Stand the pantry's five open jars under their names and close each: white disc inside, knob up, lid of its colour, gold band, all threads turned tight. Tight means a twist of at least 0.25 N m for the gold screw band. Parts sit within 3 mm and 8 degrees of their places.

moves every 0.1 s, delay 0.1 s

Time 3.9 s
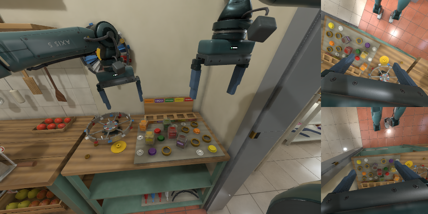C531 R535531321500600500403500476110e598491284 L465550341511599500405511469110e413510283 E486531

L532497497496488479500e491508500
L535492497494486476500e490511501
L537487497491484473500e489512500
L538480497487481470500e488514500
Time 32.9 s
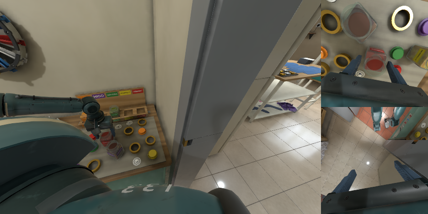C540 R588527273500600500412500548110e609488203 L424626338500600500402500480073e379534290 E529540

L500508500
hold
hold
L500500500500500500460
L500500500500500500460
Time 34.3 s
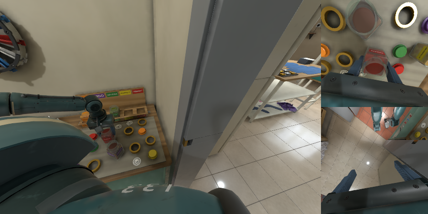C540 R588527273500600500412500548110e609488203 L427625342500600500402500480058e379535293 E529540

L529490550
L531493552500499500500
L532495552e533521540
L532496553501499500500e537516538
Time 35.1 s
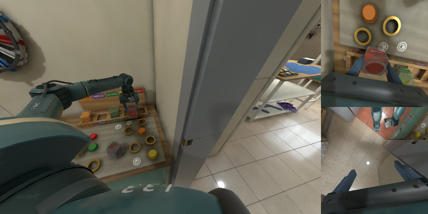C540 R588527273500600500412500548110e609488203 L453619387500600499403500477058e407552324 E529540

L522503538e548503521
L513506524e534504512
L505504512501499500500
L501501504
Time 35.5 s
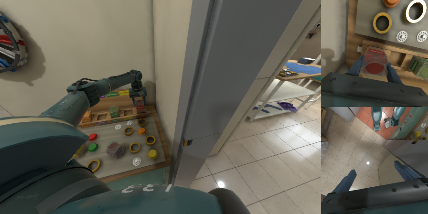C540 R588527273500600500412500548110e609488203 L462621401500600499403500476058e427555334 E529540

hold
hold
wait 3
L499500500
L499502500
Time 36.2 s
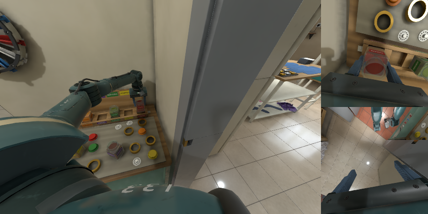C540 R588527273500600500412500548110e609488203 L462621402500600500403500475058e429555334 E529540

L499504500
L500505500
L500505500
L500504500
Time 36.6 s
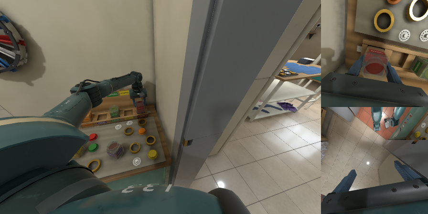C540 R588527273500600500412500548110e609488203 L461623402500600500403500475058e429556334 E529540

L500504500
L500504500
L500504500
L500504500
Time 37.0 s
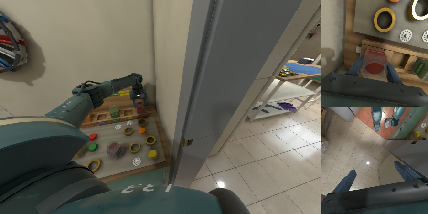C540 R588527273500600500412500548110e609488203 L461626402500600500403500475058e430557334 E529540

L500505500
L500505499
L500505500
L500504500
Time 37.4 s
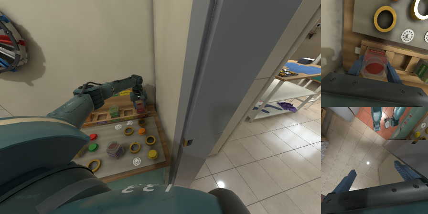C540 R588527273500600500412500548110e609488203 L461629401500600500403500475058e431558334 E529540

L501504500
hold
hold
L500500501500500500500
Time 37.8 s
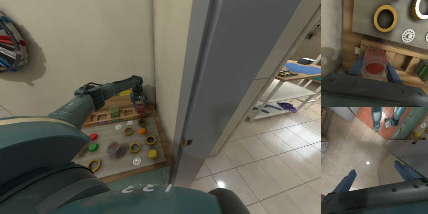C540 R588527273500600500412500548110e609488204 L461629402500600500403500475058e431559335 E529540

hold
hold
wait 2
L500499500
hold
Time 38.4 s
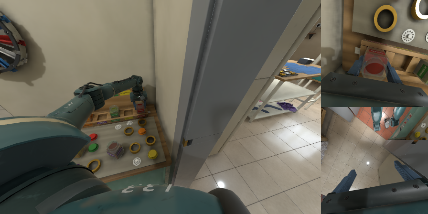C540 R588527273500600500412500548110e609488203 L461629402500600500403500475058e431559334 E529540

hold
hold
L500500500500500500515
hold
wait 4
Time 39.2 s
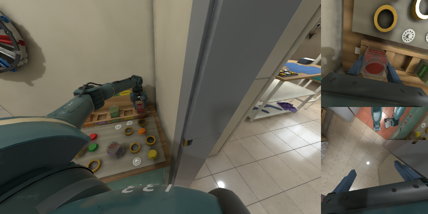C540 R588527273500600500412500548110e609488203 L461629402500600500403500475058e431559334 E529540

hold
hold
L500496500
L500485500
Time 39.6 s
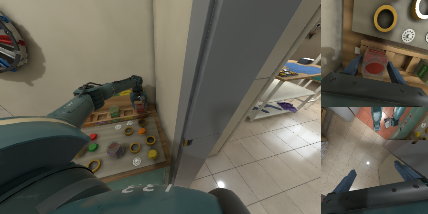C540 R588527273500600500412500548110e609488203 L461629402500600500403500475073e431559334 E529540

L499472499
L496461495500501500500
L490457489500502500500
L480465479499502500500
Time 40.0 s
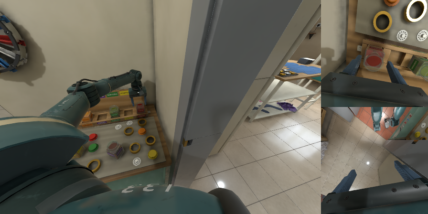C540 R588527273500600500412500548110e609488203 L460618401500600501403500476073e426554334 E529540

L472480469499502500500
L465492461500502500500
L460499456499502500500
L459502455499502500500
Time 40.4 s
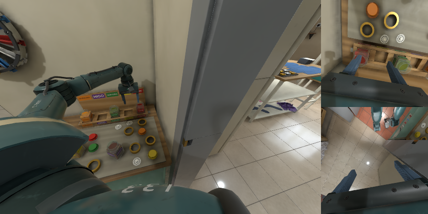C540 R588527273500600500412500548110e609488203 L449607388500600501402500479073e407550325 E529540

L460503456499502499500
L459504455499502500500
L459504454499503500500
L459503455
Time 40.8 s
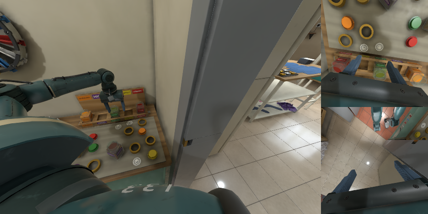C540 R588527273500600500412500548110e609488203 L431608368500600501402500482073e388543307 E529540

L460502456499502500500e475478451
L459503455499502500500
L460503455500502499500
L459503455499503500500
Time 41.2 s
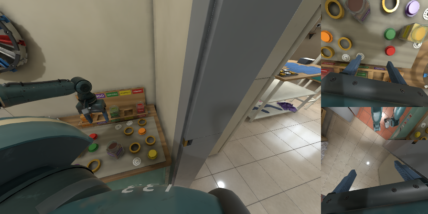C540 R588527273500600500412500548110e609488203 L413609348500600500401500486073e377533285 E529540

L460503456
L462504458500502500500e498485453
L467506463500502500500
L476508474
